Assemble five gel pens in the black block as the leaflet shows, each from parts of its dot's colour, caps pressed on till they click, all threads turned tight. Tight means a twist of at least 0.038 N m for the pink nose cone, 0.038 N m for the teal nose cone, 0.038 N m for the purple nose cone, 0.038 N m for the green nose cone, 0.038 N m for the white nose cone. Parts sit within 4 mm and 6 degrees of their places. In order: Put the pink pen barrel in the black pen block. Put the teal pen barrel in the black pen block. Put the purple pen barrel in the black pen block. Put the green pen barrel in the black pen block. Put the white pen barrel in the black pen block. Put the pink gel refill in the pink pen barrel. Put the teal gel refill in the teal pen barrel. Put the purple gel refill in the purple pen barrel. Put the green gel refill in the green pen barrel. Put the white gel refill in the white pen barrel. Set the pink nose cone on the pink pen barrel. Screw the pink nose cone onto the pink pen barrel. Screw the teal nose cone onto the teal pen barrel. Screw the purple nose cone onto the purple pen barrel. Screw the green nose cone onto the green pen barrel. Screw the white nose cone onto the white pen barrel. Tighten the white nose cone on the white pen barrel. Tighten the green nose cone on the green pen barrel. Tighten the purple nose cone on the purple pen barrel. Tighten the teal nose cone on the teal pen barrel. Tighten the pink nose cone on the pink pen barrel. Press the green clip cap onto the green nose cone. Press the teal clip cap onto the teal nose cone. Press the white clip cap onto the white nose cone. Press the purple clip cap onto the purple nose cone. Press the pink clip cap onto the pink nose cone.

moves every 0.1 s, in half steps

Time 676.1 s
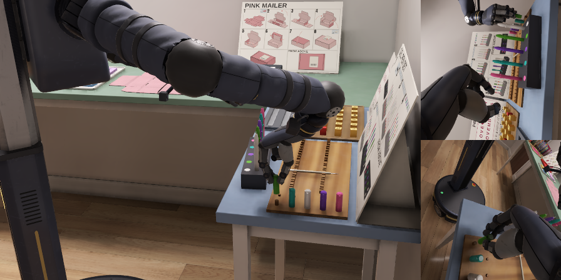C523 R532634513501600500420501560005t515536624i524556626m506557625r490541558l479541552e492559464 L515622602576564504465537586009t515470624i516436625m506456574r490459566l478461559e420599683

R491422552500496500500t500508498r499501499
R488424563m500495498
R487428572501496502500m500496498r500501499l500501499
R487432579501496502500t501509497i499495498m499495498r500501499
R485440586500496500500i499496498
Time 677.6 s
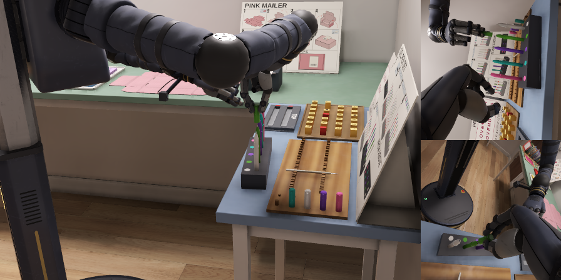C523 R525608550502600500416502554004t515537624i524556625m506556625r490543556l478542551e504559476 L515622602577564504465537586009t515470624i516436625m506456574r490459566l478461559e420599683

R502512499
R499522498r500500499
R498526501
R498526501m500493497
R500526500
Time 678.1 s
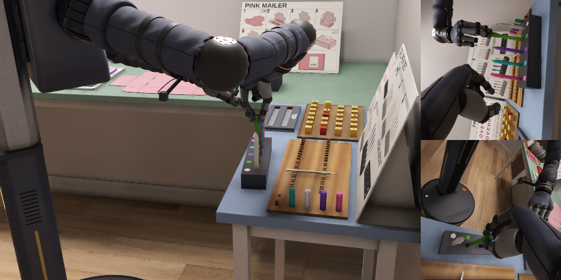C523 R525614550503600499416503553004t515537624i524556625m506556625r490543556l478541551e503561476 L515622602576564504465537586009t515470624i516436625m506456574r490459566l478461559e420599683

R500526500
R500522500
R500516500
R500512500
R500512500t501514495
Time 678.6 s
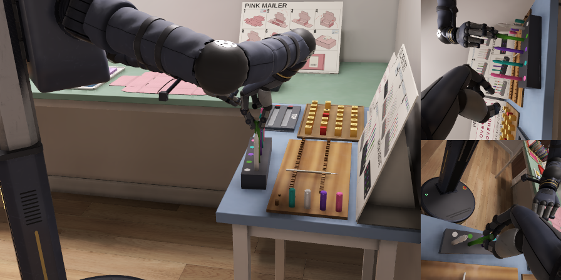C523 R525619550503600500416503553004t515537624i524555625m506556625r490543556l478541551e503562476 L515622602577564504465537586009t515470624i516436625m506456574r490459566l478461559e420599683

R500512500t501516495i499493498m499492497
R501514497498500501500t502517494m499491496 L502500499
Rt502518493i498492497
hold
R499504498
